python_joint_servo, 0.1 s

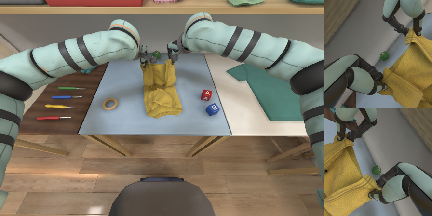R joints 102 49 -70 88 80 -67 58, 679 -46 146, 17 0 -98, 86 48 15, 0, tips 13 31 105, 18 43 106, 5 43 106. L joints 97 51 -64 99 74 -90 93, 655 78 147, 18 0 -98, -98 11 -18, 0, tips 12 -32 105, 19 -42 105, 3 -41 106. Torso joints 122. Base. Head 0 40. Camera 231 0 449, 54 0 -84, 0 -100 0
right.servo_j([1.773, 0.848, -1.223, 1.539, 1.394, -1.177, 1.020])
right.gripper.move(0.000)
right.move_thumb(0.013, 0.031, 0.105)
right.move_index(0.018, 0.043, 0.106)
right.move_middle(0.005, 0.043, 0.106)
left.servo_j([1.690, 0.883, -1.124, 1.735, 1.295, -1.571, 1.620])
left.gripper.move(0.000)
left.move_thumb(0.012, -0.032, 0.105)
left.move_index(0.019, -0.042, 0.105)
left.move_middle(0.003, -0.041, 0.106)
torso.move(0.122)
base.move(0.000, 0.000, 0.000)
head.move(0.000, 0.700)

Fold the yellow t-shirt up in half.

right.servo_j([1.747, 0.885, -1.231, 1.633, 1.359, -1.188, 1.077])
right.move_thumb(0.016, 0.060, 0.090)
right.move_index(0.015, 0.023, 0.096)
right.move_middle(0.004, 0.033, 0.100)
left.servo_j([1.672, 0.892, -1.137, 1.809, 1.283, -1.606, 1.692])
left.move_thumb(0.016, -0.061, 0.091)
left.move_index(0.015, -0.024, 0.096)
left.move_middle(0.004, -0.031, 0.100)
head.move(0.002, 0.699)
